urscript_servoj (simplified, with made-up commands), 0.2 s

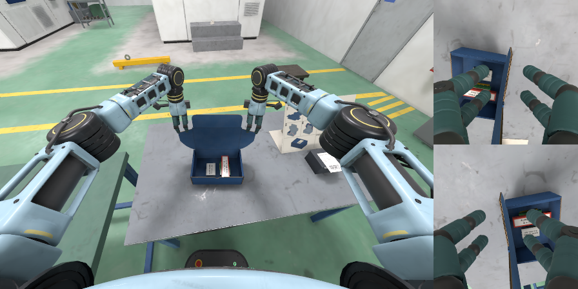R joints 87 16 -88 46 88 -91 -141, 617 -160 257, -3 0 -100, -98 17 3, 48, tips 19 -32 131, 19 33 131, -19 32 131, -19 -32 131. L joints 83 15 -78 46 79 -94 -140, 616 156 257, -4 0 -100, 98 17 -4, 40, tips 19 28 131, 19 -28 131, -19 -28 131, -19 28 131. Torso joints 809. Base. Head 0 50. Camera 134 0 705, 64 0 -77, 0 -100 0
right: servoj([1.5252, 0.2855, -1.5354, 0.8013, 1.5417, -1.5798, -2.4562])
right: rq_move(145)
right: set_thumb([0.019, -0.032, 0.131])
right: set_index([0.019, 0.033, 0.131])
right: set_middle([-0.019, 0.032, 0.131])
right: set_ring([-0.019, -0.032, 0.131])
left: servoj([1.4502, 0.2681, -1.3568, 0.8030, 1.3754, -1.6478, -2.4520])
left: rq_move(164)
left: set_thumb([0.019, 0.028, 0.131])
left: set_index([0.019, -0.028, 0.131])
left: set_middle([-0.019, -0.028, 0.131])
left: set_ring([-0.019, 0.028, 0.131])
set_torso([0.809])
set_base([0.000, 0.000, 0.0000])
set_head([0.0011, 0.8724])

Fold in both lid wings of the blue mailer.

right: servoj([1.5231, 0.2748, -1.5368, 0.7794, 1.5347, -1.5726, -2.5010])
right: set_middle([-0.019, 0.033, 0.131])
left: servoj([1.4501, 0.2575, -1.3611, 0.7826, 1.3659, -1.6336, -2.4847])
left: rq_move(163)
set_base([0.000, 0.000, 0.0001])
